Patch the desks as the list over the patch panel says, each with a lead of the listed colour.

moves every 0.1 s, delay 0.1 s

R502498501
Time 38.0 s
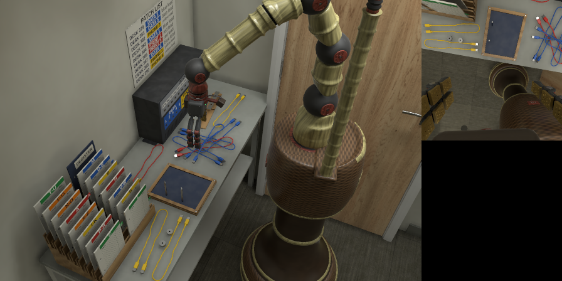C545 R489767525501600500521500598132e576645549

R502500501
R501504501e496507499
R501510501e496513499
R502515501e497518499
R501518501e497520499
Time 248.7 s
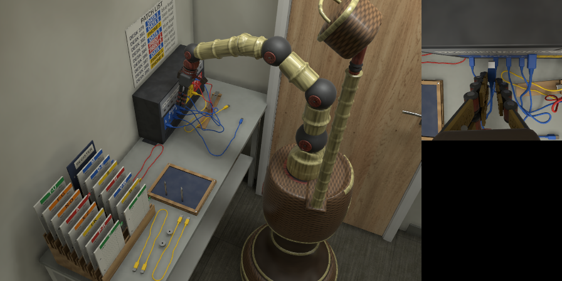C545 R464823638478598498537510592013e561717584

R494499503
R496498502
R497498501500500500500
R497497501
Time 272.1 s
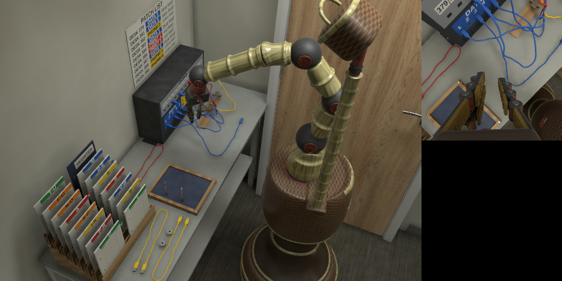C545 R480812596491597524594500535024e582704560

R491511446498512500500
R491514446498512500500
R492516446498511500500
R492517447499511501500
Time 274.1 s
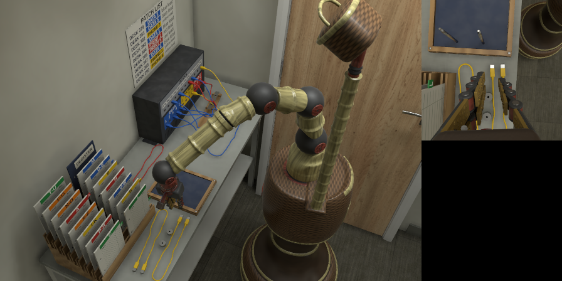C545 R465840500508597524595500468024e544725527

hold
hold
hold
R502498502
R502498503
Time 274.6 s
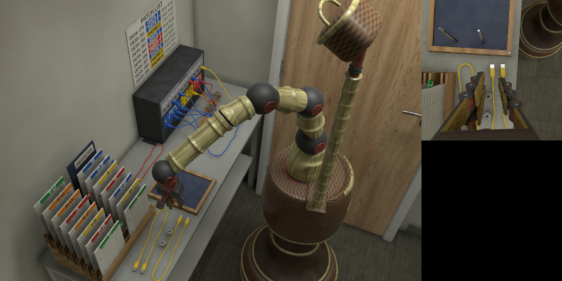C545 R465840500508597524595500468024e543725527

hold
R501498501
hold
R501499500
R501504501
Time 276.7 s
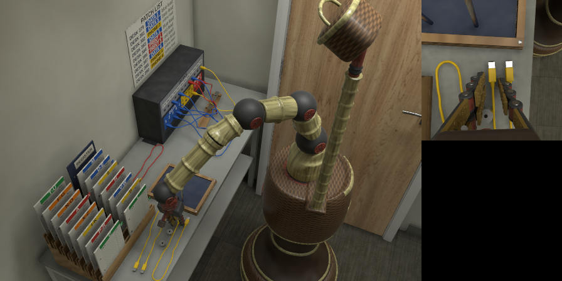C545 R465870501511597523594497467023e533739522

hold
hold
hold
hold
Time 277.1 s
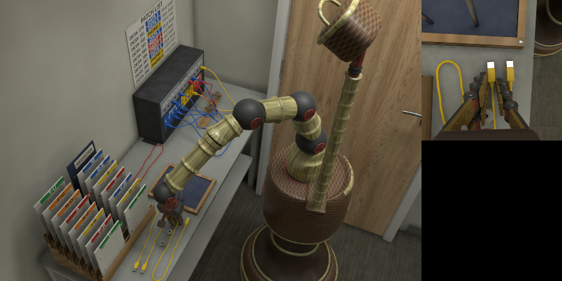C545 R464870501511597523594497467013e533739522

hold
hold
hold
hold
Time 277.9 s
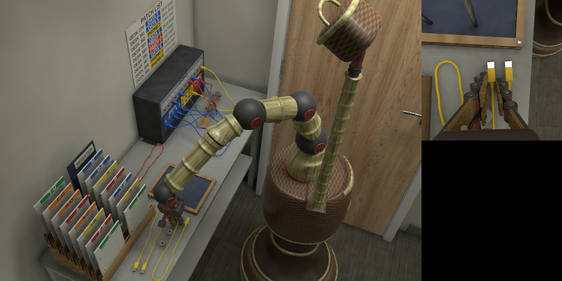C545 R465869501511597523594498467012e533738522

R507464500500499502500
R508453502
R508446503501500500500
R507442505
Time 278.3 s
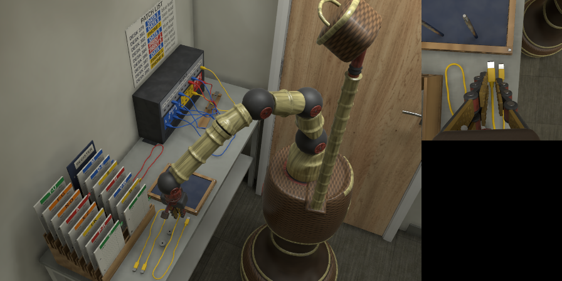C545 R468853501508597523595500468012e541729525

R507440508501499499500
R508438512500498499500
R510437515500497499500
R510436518501497500500
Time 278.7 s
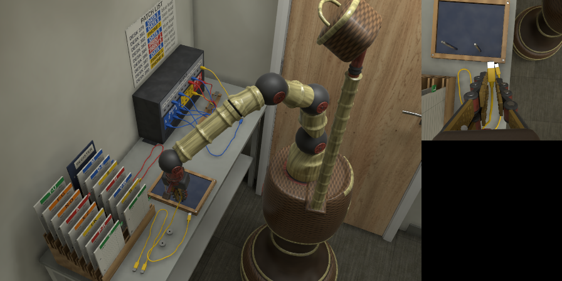C545 R471827504507597523595500470012e551718531

R510437520501497500500
R510438521501496499500
R511440524501495499500
R515446531501494499500
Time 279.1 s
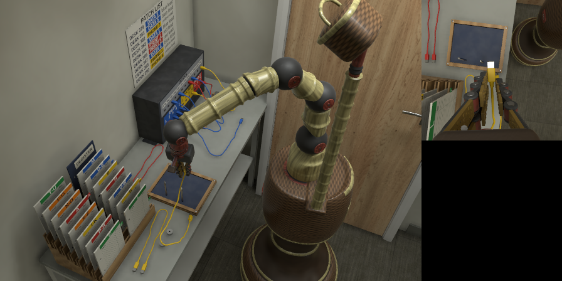C545 R475801513506597524597500475012e563708538

R519452538502492499500
R522458544502491499500
R524463549503490499500
R525465552503489499500
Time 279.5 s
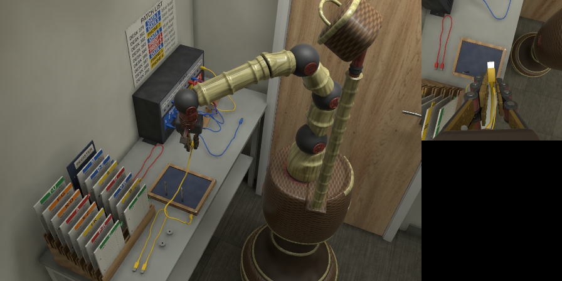C545 R483782530503597526599500488012e577701547

R525465552503489499500
R524468552503488500500
R524473554503487500500
R524480557502486499500
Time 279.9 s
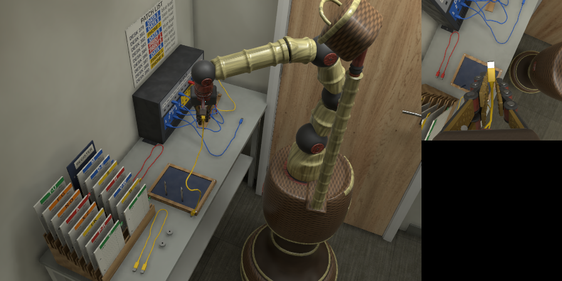C545 R493768552498596528600501506012e595697554

R523486559502485499500
R522490560502484500500
R522492560502483500500
R521493561501483500500
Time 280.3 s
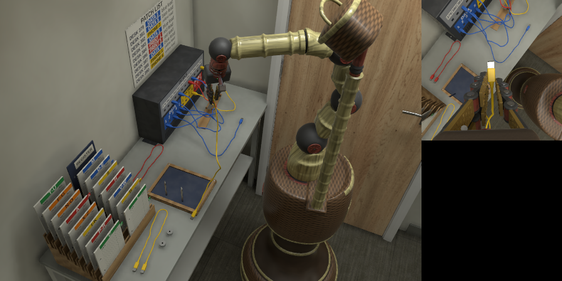C545 R501763574492596528597500525012e612696556

R519495561501484499500
R515497561502485499500
R512499560502485500500
R510500560502485500500
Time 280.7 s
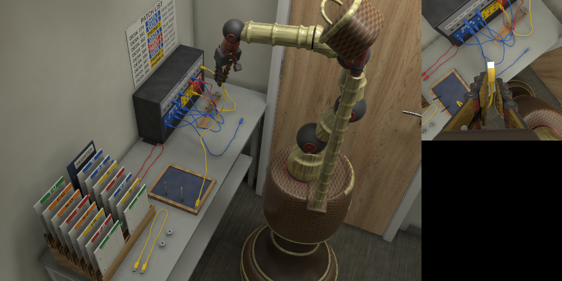C545 R509762603485596524586501551012e618697551

R509501561502485500500
R509501561502485499500e476501505
R508501560502485499500
R507501556501486500500
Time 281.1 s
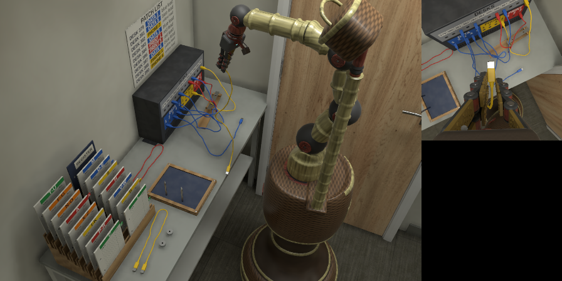C545 R512763629480596521572501569012e611697550

R507500549501488500500
R506501536502492500500
R504500523502495500500
R503499510
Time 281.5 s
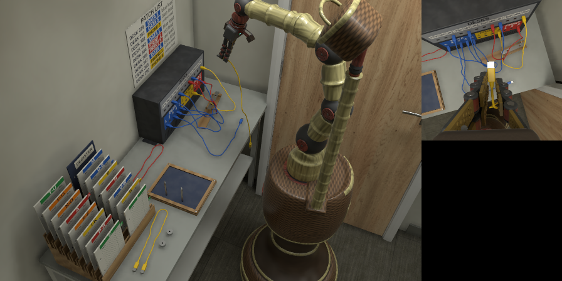C545 R514764647476596518560500580012e602696557

hold
hold
R500498499
hold
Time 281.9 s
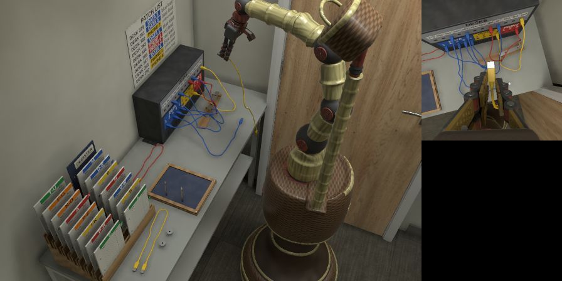C545 R515764649476595518559500580012e601696558

hold
hold
hold
hold
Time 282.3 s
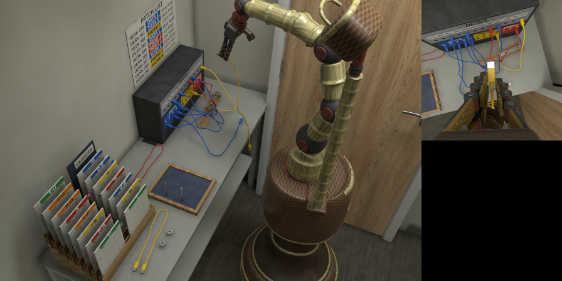C545 R514764649476595518559500580012e601696558

hold
hold
hold
hold
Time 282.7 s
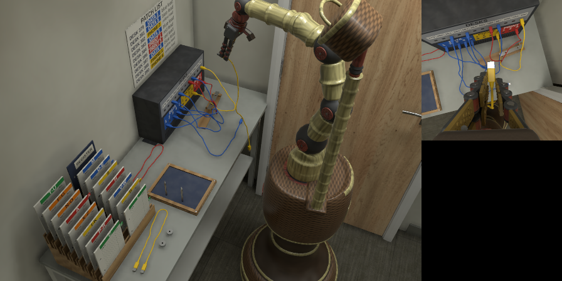C545 R514764649476595518559500580012e601696558

hold
hold
hold
hold
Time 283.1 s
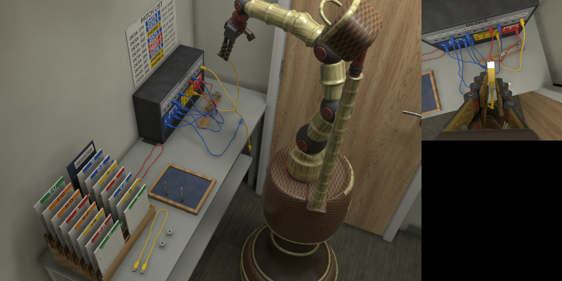C545 R514764649476595518559500580012e601696558

hold
hold
hold
R501498499
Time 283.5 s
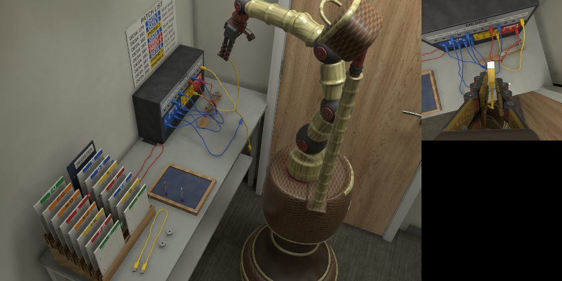C545 R514764649476595518559500580012e601696558

R500494497
R498489494
R494481489
R491474484501501501500
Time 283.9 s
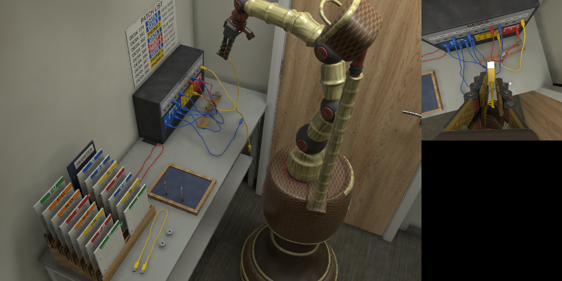C545 R513761647476595518560500580012e601696558

R488465480501502502500
R486459476
R483457473500502502500
R481459473501502502500
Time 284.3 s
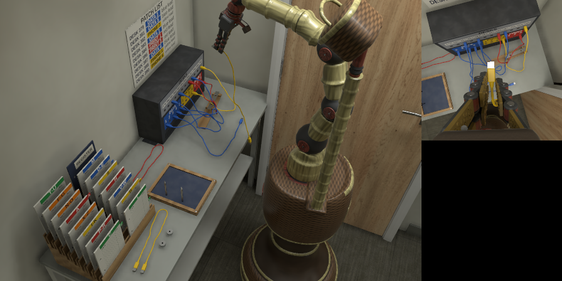C545 R507745638475595520561499579012e603695556

R478464472501502502500
R475470470500503501500
R472476468499503501500
R469482468499503501500
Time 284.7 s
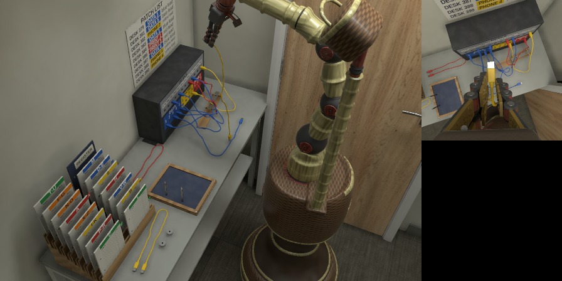C545 R497731625475594523565499576012e601694557

R467486468500503501500
R467489467500503501500
R470492468499503501500
R473495471499502501500
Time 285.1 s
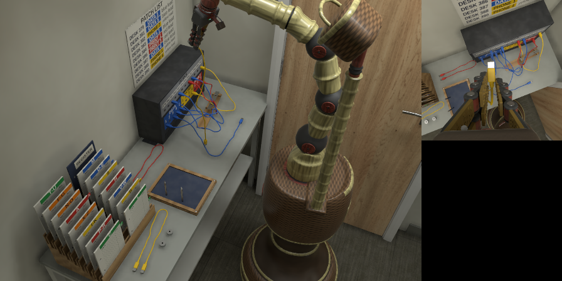C545 R482726611476594525569499573012e594694559

R476500474499501501500
R480504477
R485509483
R490513489
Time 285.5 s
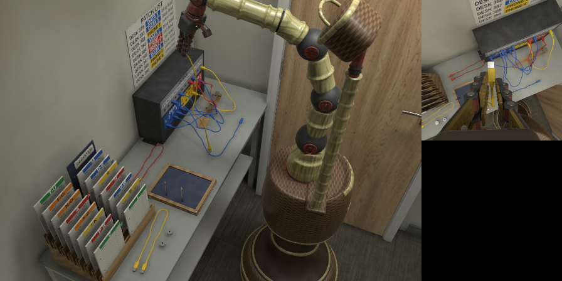C545 R471727599476594525570499571012e586694560

R496517497499499500500
R502520503499498499500
R507523511499498499500
R512523518499497500500
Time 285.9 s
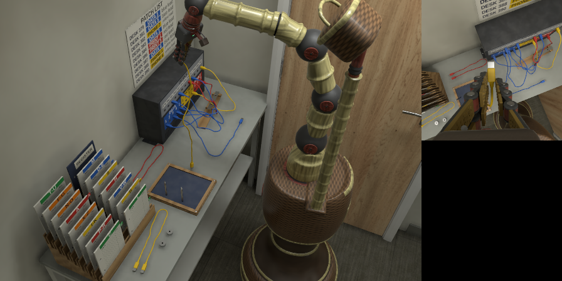C545 R470736598476594523569500572012e586695560

R516521525499497500500
R519518530500497499500
R521516536500497499500
R522513540500497499500
